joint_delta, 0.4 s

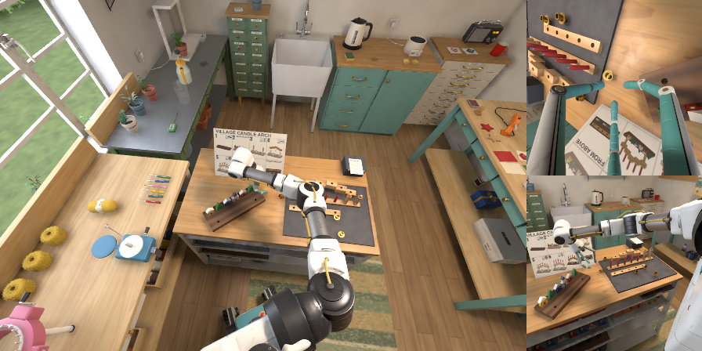R joints 67 29 -80 71 62 -107 -7, 618 -320 103, -23 -41 -88, 63 63 -46, 42, tips 0 -28 200, 24 14 200, -23 14 200. Torso joints 477. Base. Camera 55 -23 1174, 51 -23 -83, -40 -91 1

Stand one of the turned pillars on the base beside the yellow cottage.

R490411399361462480370501t500500500i500500500m500499500 B500500500
